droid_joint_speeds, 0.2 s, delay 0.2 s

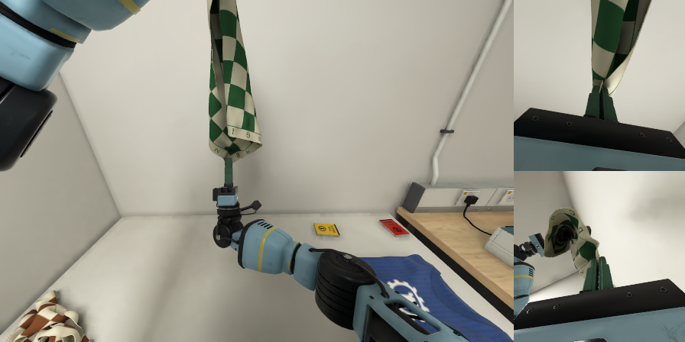R joints 77 -10 -84 48 -89 -82 33, 584 85 1278, 46 1 89, 89 4 -46, 2. L joints 133 7 -57 65 32 -82 44, 547 68 1687, 100 1 1, -1 100 1, 3. Torso joints 515. Base. Head 0 25. Camera 107 0 1473, 91 0 -42, 0 -100 0

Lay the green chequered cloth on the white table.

[-0.05, 0.37, 0.22, 0.84, 0.46, 0.31, -0.62, 1.00, -0.23, 0.36, -0.11, 0.36, 0.06, 0.09, 0.11, 0.94, 0.008, 0.000, 0.000, 0.00, 0.00, 0.00]
